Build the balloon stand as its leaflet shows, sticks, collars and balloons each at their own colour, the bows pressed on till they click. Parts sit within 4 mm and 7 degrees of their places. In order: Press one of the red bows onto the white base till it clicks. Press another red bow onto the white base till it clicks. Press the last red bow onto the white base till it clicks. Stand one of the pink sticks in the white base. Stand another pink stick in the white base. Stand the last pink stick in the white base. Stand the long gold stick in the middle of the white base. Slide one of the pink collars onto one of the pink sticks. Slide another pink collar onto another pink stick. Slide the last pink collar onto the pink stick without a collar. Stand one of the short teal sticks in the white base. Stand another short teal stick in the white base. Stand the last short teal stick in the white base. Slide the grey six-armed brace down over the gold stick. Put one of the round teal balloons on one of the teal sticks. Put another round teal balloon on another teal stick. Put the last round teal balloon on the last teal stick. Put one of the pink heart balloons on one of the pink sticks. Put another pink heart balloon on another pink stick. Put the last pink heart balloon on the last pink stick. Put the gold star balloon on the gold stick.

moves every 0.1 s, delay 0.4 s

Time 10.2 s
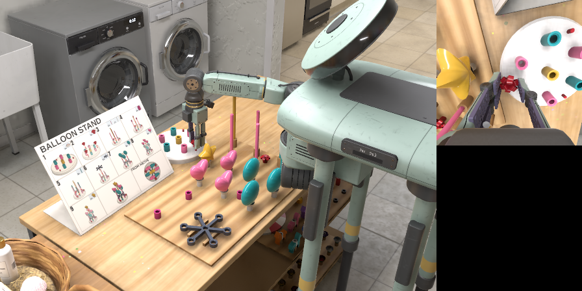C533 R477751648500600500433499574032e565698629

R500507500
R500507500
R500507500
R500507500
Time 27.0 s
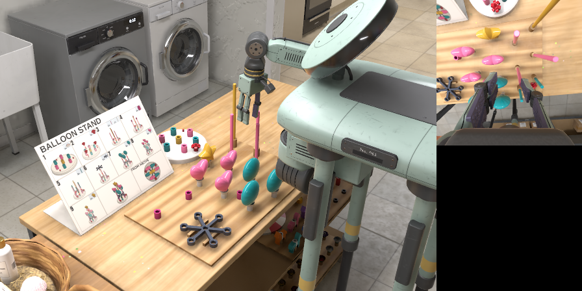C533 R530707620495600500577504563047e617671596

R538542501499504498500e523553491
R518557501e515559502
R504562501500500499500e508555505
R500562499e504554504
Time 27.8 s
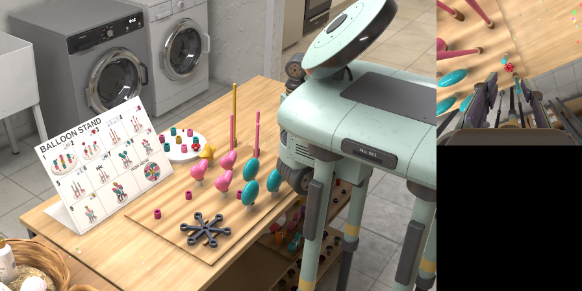C533 R560733621500600500590500544047e636702582

R500518500
R500509499
hold
hold
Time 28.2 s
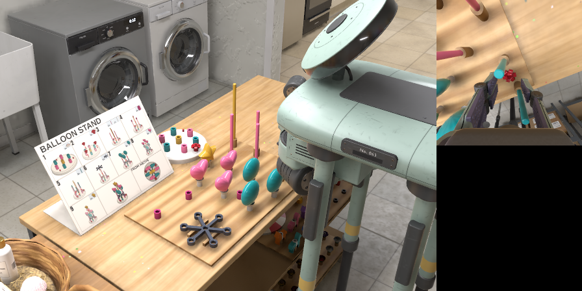C533 R560748622500600500590500544047e635718582

hold
hold
R500510500500500500496e497516500
R500519500e494531499
R499519500e494531498
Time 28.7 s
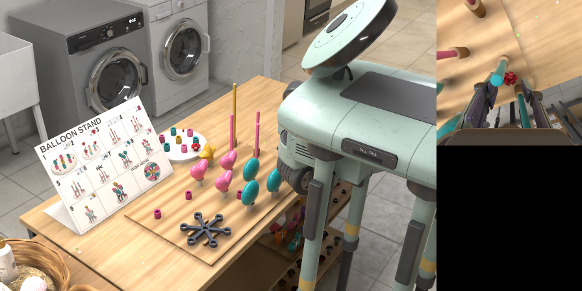C533 R560751621500600500590500544047e635720581

R500513500e495521498
R500507500e497512499
hold
hold
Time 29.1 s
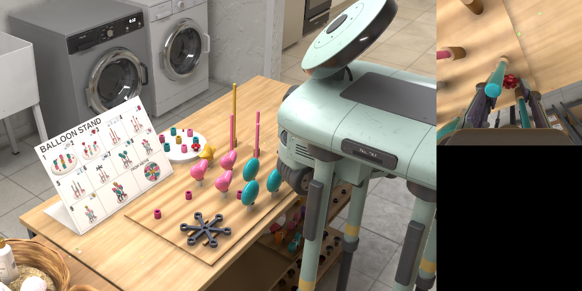C533 R560756621500600500590500544043e633729581

hold
R500500500500500500460
R500500500500500500460
R500500500500500500460
R500500500500500500463
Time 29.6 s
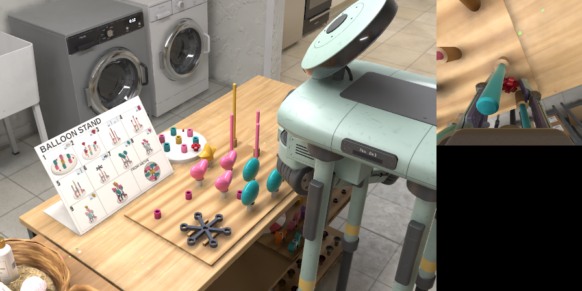C533 R560758621500600500590500544043e633732580

hold
hold
hold
hold
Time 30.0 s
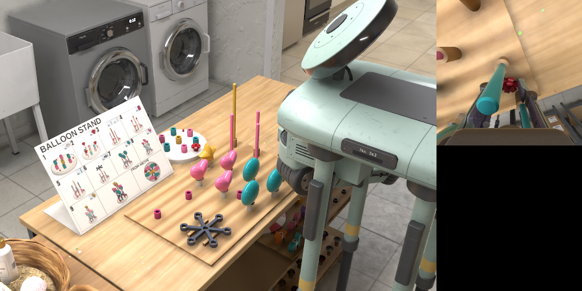C533 R560758621500600500590500544032e633732580

R500494500e502492501
R500483500e504475504
R501469500e508454504
R500459500e510442502
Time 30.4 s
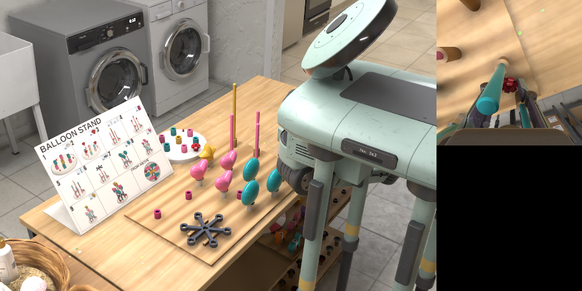C533 R560758621500600500590500544032e633732580

R500450500e504442503
R500441501e501442501
R497440508499501501500e495437502
R490444520e487422501
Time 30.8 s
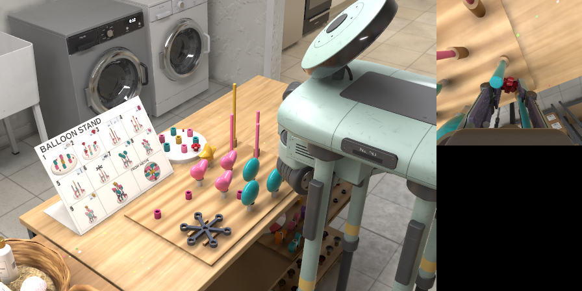C533 R560747621501600500590499544032e635716582

R482457536500503500500e476421507
R476474549500507500500e469445521
R472488558501510500500e464473536
R471496561501512500500e463495545
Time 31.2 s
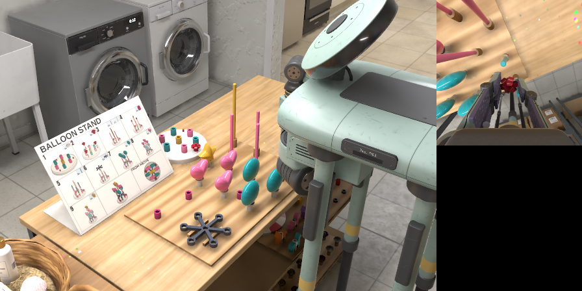C533 R559723625500600499590500543032e633689582

R469499561502513500500e460501545
R467501558502514500500e457500541
R462502555502514500500e452498538
R455502551501513500500e447499536
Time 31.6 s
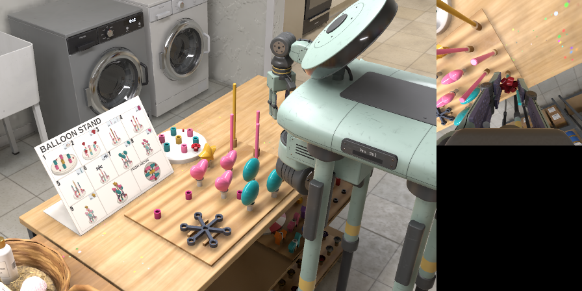C533 R548716647500600499595500532032e619674596

R450502544501513500500e443500533
R445502536502514500500e441501529
R440502528502514500500e440502523
R437502520501513500500e437502519
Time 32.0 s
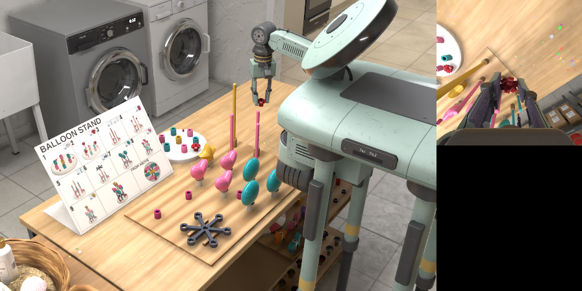C533 R532715669500600499599500513032e598673612

R435502513501513500500e437503514
R433502507501513500500e436504509
R432504504501513500500e434506504
R433508503501513500500e431509500
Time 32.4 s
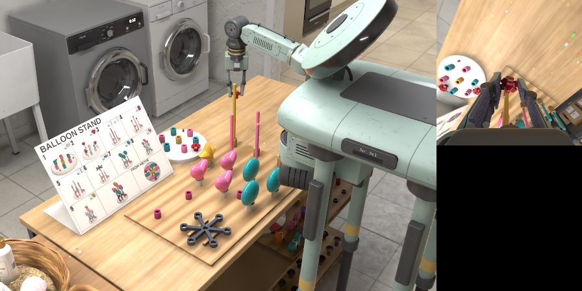C533 R508715681500600499600500494032e573674622

R437514502501511500500e433512496
R445522501501507499500
R461530501
R478536501
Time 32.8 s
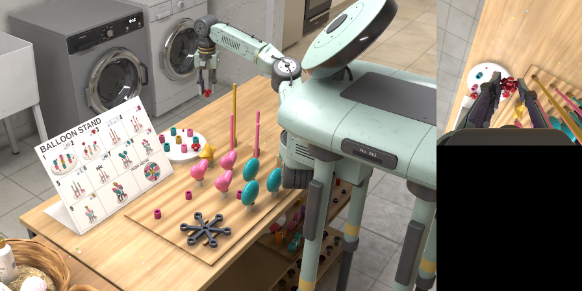C533 R480716683500600499597500476032e545676624

R492536501
R498530501
R500520500
hold
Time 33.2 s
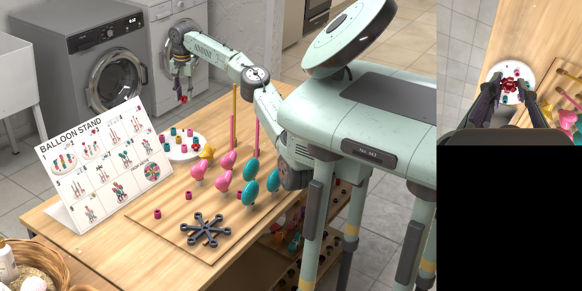C533 R463726684501600500595499470032e526683622

hold
hold
hold
Re500496499
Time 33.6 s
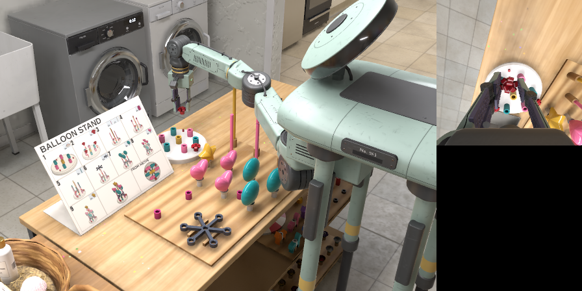C533 R463735684500600500595500470032e529687624

Re500491497
Re499487496
Re498486495
R500500500e497485494
Re496486494
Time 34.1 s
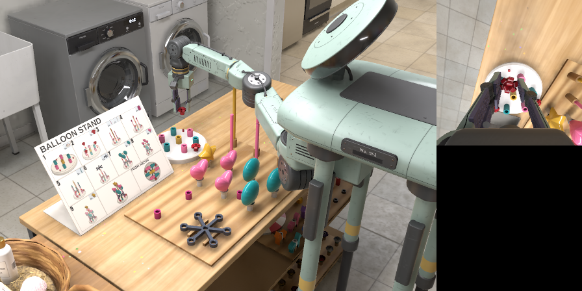C533 R463735684500600500595500470032e529685623

Re495486493
Re494487493
Re493488493
Re493488492
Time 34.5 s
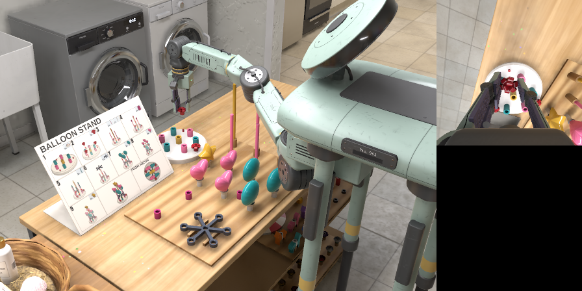C533 R463735684500600500595500470032e528679621

Re492489492
hold
hold
hold
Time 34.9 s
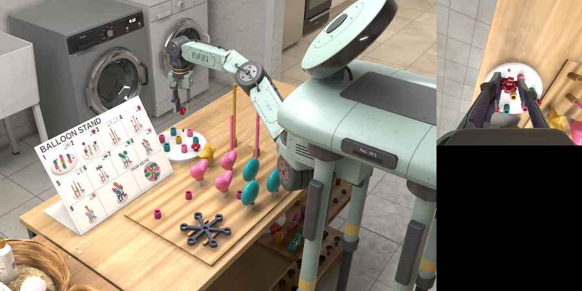C533 R463735684500600500595500470032e525674618

R500511500
R500521500
R500526500
R500523501e508512507
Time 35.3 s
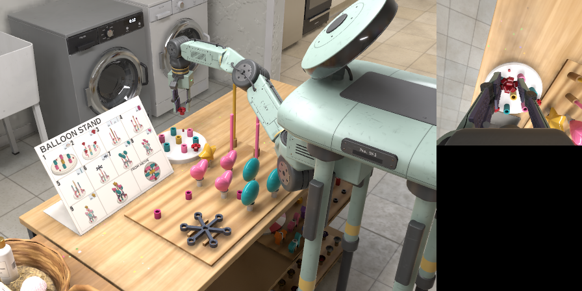C533 R463735684500600500595500470032e524672617

R500519500e509513508
R500517500e508512507
R500513500e506510505
R500509500
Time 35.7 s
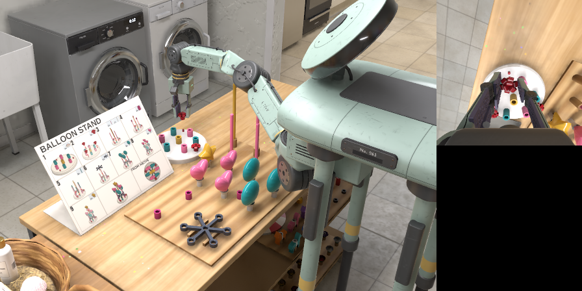C533 R463743684501600500595499470031e525676619

hold
R500501500
hold
hold
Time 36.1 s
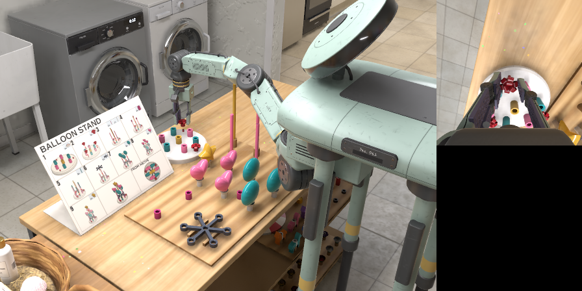C533 R463749684500600500595500470032e527680621

R500503500
R500506500
R500508500e504507503
R500507500e505509504
R500507500e504508503
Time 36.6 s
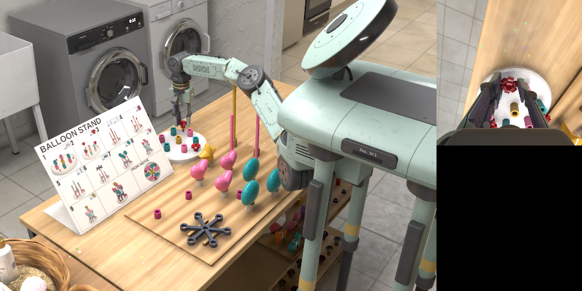C533 R463750684500600500595500470032e528680621

R500507500e503506502
R500508500e502506502
R500508500e503507502
R500510500
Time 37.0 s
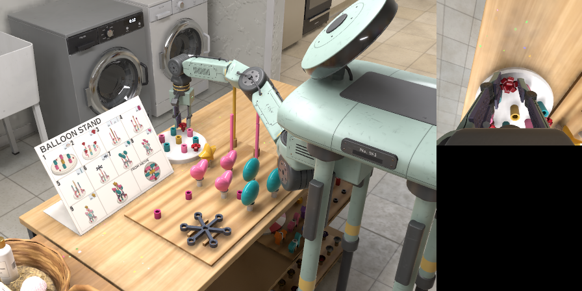C533 R463753684500600500595500470031e529683623

R500512500
hold
hold
R500507500
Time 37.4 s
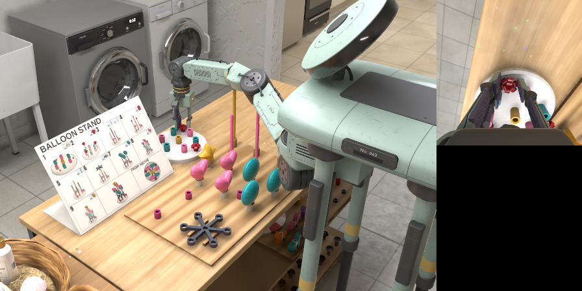C533 R463754684500600500595500470031e530685624

R500503500
R500501500
R500498500
hold
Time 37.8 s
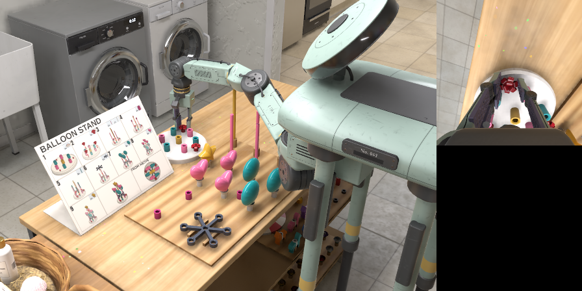C533 R463754684500600500595500470031e530685624

hold
R500498500500501500515
hold
hold
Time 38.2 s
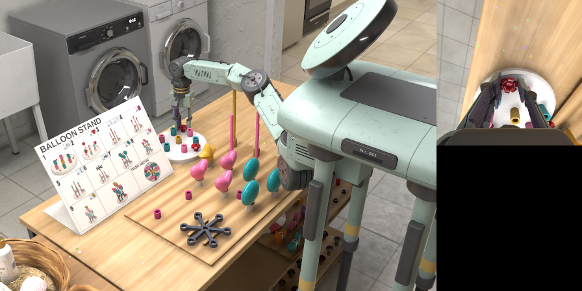C533 R463754684500600500595500470031e530685624

hold
hold
hold
R500498500
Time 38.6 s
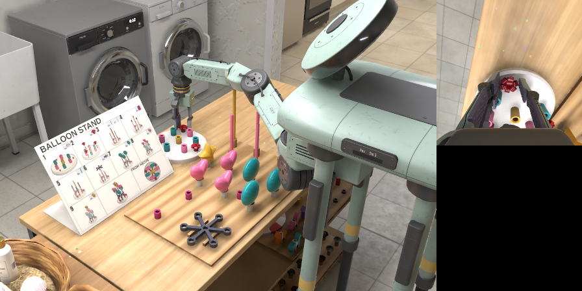C533 R463754684500600500595500469045e530685624

R500490500
R499479499
R500470492
R500468482
R500476466e526479500
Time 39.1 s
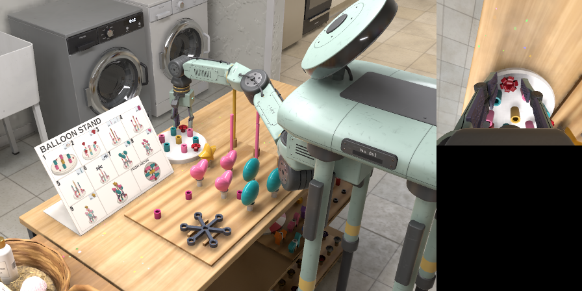C533 R463752684500600500595500469047e530685623

R500487453e536488503
R500496448499499500500e536500506
R500501452e527507506
R500504457e521511506
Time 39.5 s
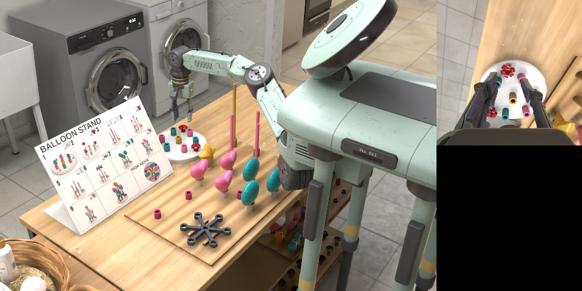C533 R463741676500600501595500469047e535677622

R500504464e515508504
R500503472499500500500e510504502
R500502479
R500501488
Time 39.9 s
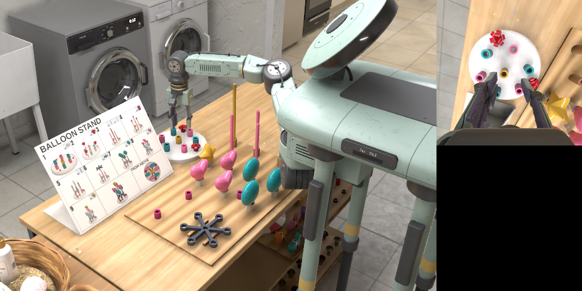C533 R463740656500600501595500470047e548677625

hold
hold
hold
B500499500
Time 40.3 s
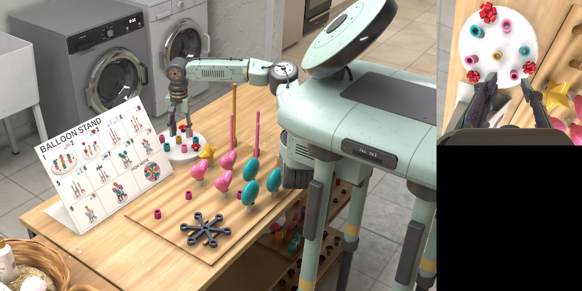C533 R463741647500600501595500470047e551678625

B500495500
B500490500
B500484500
B500479500
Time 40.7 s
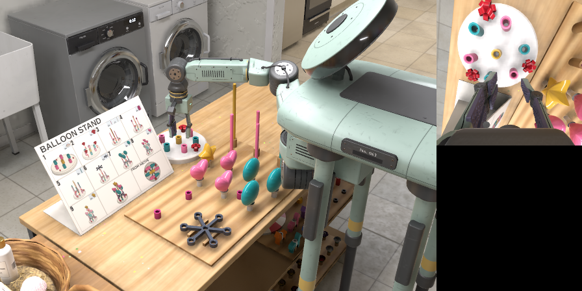C533 R463741647500600500595500470047e551678625

B500474500
B500470500
B500466500
B500462500
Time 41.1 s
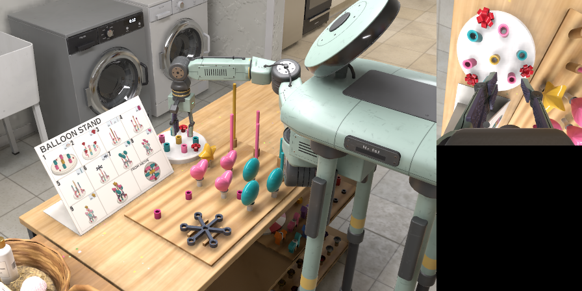C533 R467741652500600500595500470047e554678630

B500459500
B500457500
B500456500
B501456501
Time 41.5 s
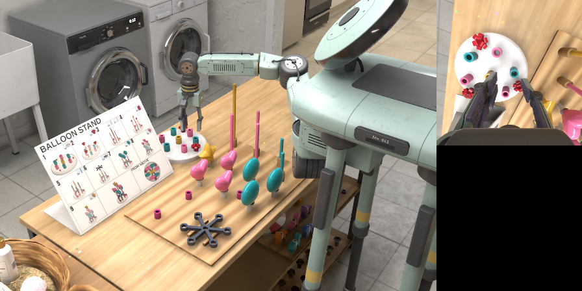C533 R475741663500600500595500470047e563678641

R500500499 B501456501
B500455500
B500457500
B500459500
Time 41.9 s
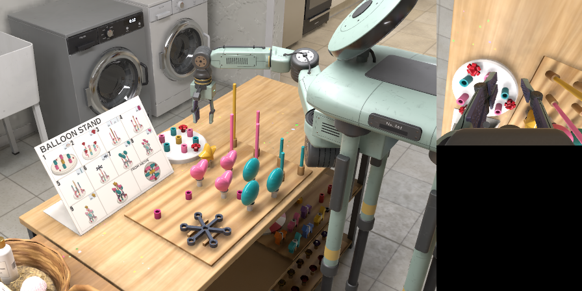C533 R486741677500600500595500470047e574678655

B500462500
B500465500
B500469500
B501472500
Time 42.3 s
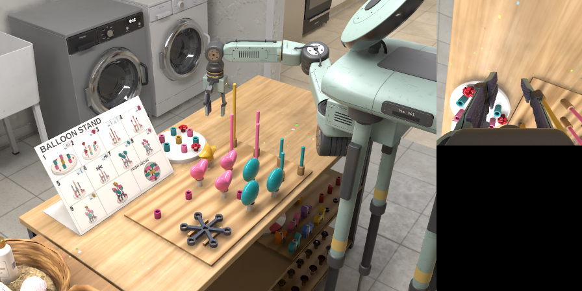C533 R497741691500600500595500470047e585678669

B501477500
B500482500
B500488500
B500493500
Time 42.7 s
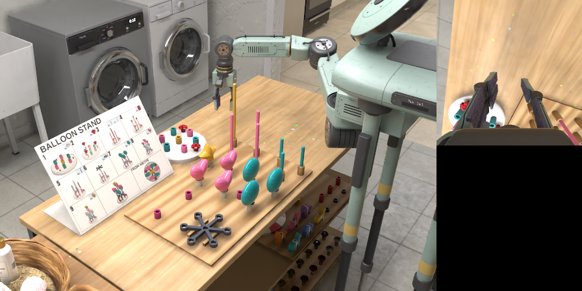C533 R505741702500600500595500470047e593678680

hold
hold
hold
hold
